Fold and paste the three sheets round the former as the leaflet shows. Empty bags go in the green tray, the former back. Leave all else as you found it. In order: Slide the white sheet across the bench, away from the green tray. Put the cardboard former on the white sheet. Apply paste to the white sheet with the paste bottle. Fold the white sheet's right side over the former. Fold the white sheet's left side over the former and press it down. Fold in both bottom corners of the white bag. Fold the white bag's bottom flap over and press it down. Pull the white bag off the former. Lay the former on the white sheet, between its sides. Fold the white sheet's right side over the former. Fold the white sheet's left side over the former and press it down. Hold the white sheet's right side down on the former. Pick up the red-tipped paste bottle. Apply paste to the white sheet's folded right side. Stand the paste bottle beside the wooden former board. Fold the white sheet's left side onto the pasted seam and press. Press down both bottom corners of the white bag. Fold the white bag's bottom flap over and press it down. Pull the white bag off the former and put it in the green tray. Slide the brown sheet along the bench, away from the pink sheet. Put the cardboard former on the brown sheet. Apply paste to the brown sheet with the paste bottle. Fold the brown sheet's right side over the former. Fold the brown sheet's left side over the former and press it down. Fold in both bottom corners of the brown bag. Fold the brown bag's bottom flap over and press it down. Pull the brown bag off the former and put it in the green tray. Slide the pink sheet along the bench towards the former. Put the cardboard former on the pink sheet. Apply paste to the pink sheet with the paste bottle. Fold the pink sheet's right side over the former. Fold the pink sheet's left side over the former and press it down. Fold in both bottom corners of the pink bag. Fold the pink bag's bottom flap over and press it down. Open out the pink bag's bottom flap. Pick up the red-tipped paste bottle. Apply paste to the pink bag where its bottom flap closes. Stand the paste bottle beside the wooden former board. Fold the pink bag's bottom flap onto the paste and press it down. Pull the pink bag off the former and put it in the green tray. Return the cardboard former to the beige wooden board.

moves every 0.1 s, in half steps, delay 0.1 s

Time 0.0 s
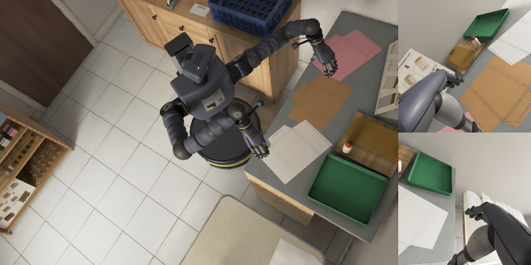C564 R475850375500600500552500415096t515488623i521606624m504606625r487607622l472604602e392831368 L555863470500600500448500585096t515512623i521394624m504394625r487393622l472396602e527874540

hold
R500496500 L500496500
R500488500e500488500 L500488500e500488500
R500478500e500476500 L500478500e499478502
R498468499e498468499 L497468501e499468502
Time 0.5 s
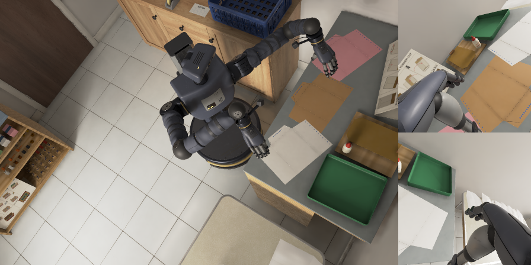C564 R476848375500600500552500415096t515488623i521606624m504606625r487607622l472604602e392830369 L555861470500600500448500585096t515512623i521394624m504394625r487393622l472396602e527873540

R497458501e500462500 L497458501e501462498
R500450500e501454503 L500450500e503454495
R500450500e501454503 L500448500e502452496
R500456500e500458500 L500456500e501456498
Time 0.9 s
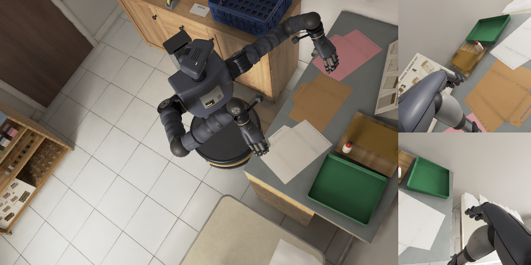C564 R476837375500600500552500415096t515488623i521606624m504606625r487607622l472604602e392818369 L555850470500600500448500585096t515512623i521394624m504394625r487393622l472396602e527862539

R500456500e500458500 L500458500e501458498
R500458500e500458500 L500456500e500458500
R500460500e498460499 L498460499e499458502
R498462499e498460499 L498462499e499460502
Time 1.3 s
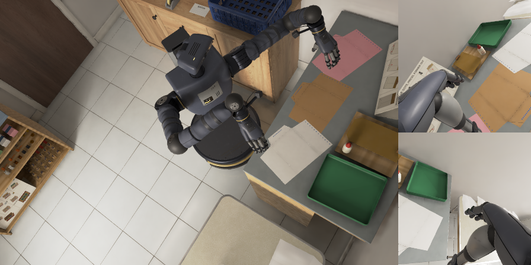C564 R476829375500600500552500415096t515488623i521606624m504606625r487607622l472604602e392811369 L555841470500600500448500585096t515512623i521394624m504394625r487393622l472396602e528855539

R498460499e500460500 L500458500e500460500
R500460500e500460500 L500460500e500460500
R500460500e500460500 L500460500e500460500
R500460500e500460500 L500460500e500460500
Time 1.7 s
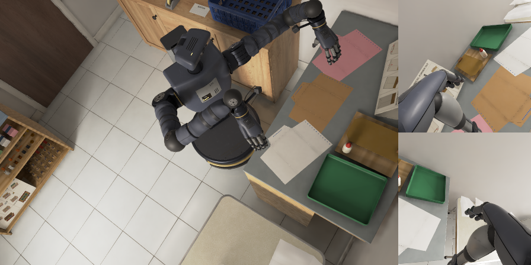C564 R476820375500600500552500415096t515488623i521606624m504606625r487607622l472604602e392802369 L555833470500600501448500585096t515512623i521394624m504394625r487393622l472396602e527846539

R500460500e500460500 L498460499e500460500
R500460500e500460500 L498462499e500462500
R497460501e500460500 L500460500e500462500
R497462501e500462500 L500460500e499460502
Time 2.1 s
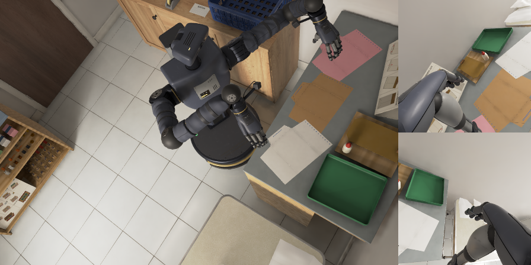C564 R476811375500600500552500415096t515488623i521606624m504606625r487607622l472604602e392793369 L555824470500600500448500585096t515512623i521394624m504394625r487393622l472396602e527837539

R500464500e500464500 L500464500e499462502
R500464500e500464500 L500464500e500466500
R500466500e501464498 L500466500e499466502
R500472500e498466495 L500472500e495468506
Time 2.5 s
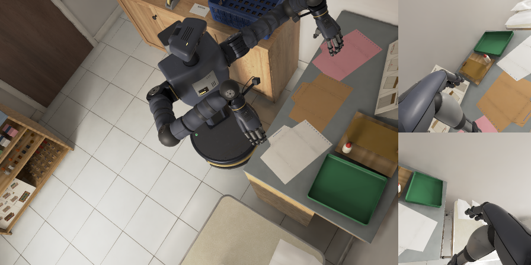C564 R475803375500600500552500415096t515488623i521606624m504606625r487607622l472604602e392785369 L555815470500600500448500585096t515512623i521394624m504394625r487393622l472396602e527828539

R498482499e498478495 L497482501e496478504
Re498492499
L500498500
hold
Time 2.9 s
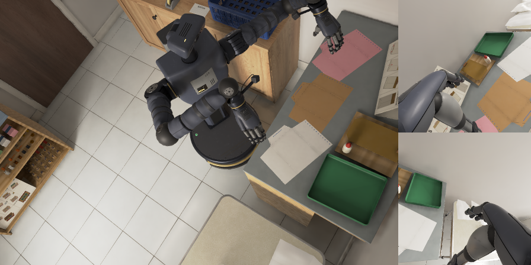C564 R475800375500600500552500415096t515488623i521606624m504606625r487607622l472604602e392780368 L555813470500600500448500585096t515512623i521394624m504394625r487393622l472396602e527824540

hold
hold
B501500498
R500500500 B506500489
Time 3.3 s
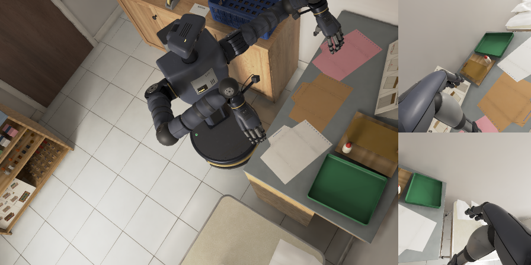C564 R475800375500600500552500415096t515488623i521606624m504606625r487607622l472604602e392780368 L555812470500600500448500585096t515512623i521394624m504394625r487393622l472396602e527824540

B516500474
L502502492 B526499457
R500504487 L501502485 B534498444
B538498437
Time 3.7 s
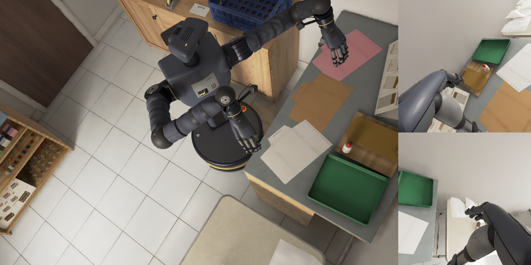C564 R467800358500600500541500409096t515488623i521606624m504606625r487607622l472604602e383780361 L558813442500600500459500591096t515512623i521394624m504394625r487393622l472396602e538824515

R496500494 L496498494 B539498437
B537498439
B533498446
B525499459
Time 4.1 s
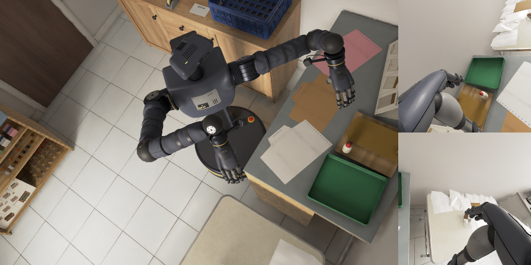C564 R452800335500600500525500403096t515488623i521606624m504606625r487607622l472604602e372780354 L556813403500600501475499597096t515512623i521394624m504394625r487393622l472396602e548824483

B516499476
L502498510
R503496513
R504496511
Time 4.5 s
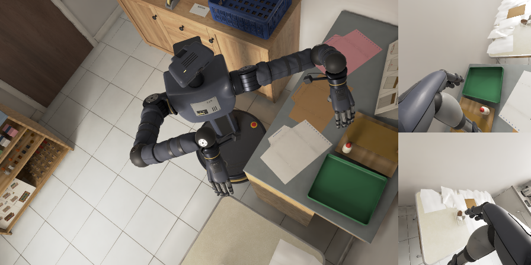C564 R446800326500600501519501402096t515488623i521606624m504606625r487607622l472604602e365780350 L553813388500600501481499598096t515512623i521394624m504394625r487393622l472396602e552824464

hold
L498500495
hold
hold
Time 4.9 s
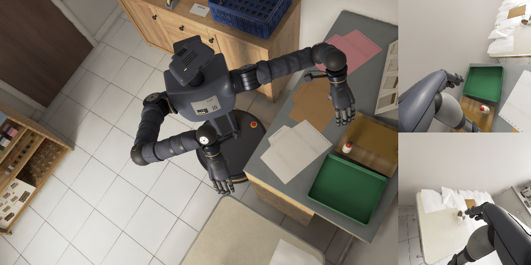C564 R446800327500600500519500402096t515488623i521606624m504606625r487607622l472604602e366780350 L554812389500600501481500598096t515512623i521394624m504394625r487393622l472396602e552824465

hold
hold
hold
hold
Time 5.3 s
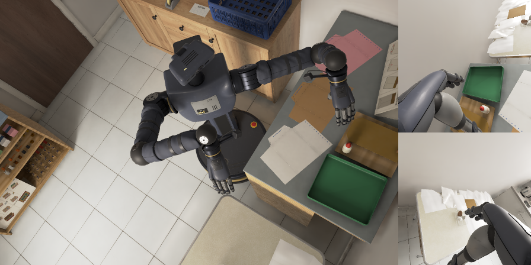C564 R447800328500600500519500402096t515488623i521606624m504606625r487607622l472604602e366780350 L554812390500600500481500598096t515512623i521394624m504394625r487393622l472396602e552824465

Lr500504501
Li501500500m501500500r500524499l501512505
Li502500500m502500500r501558481l505543504
Li502500500r502559455l507563480
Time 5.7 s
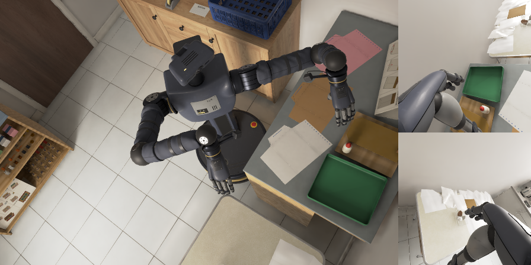C564 R446800327500600500519500402096t515488623i521606624m504606625r487607622l472604602e366780350 L554812389500600500481500598096t515512623i522395624m505394625r487410622l473403606e552824465

Lr502538451l505550456
Lr502511468l503522458
hold
hold
